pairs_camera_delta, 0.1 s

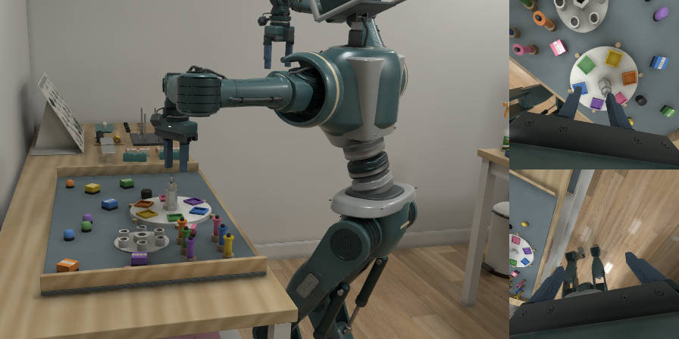R 76 -342 1858, -4 96 27, 58 -20 79, 110. L -205 -11 1489, -5 96 27, -76 -21 61, 45. Base. Camera 557, 4 -96 -27

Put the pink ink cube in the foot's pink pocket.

R: position x=+0 y=+0 z=+0 | L: position x=+10 y=+22 z=-20 rotation rx=+0.4 ry=-8.7 rz=-2.4
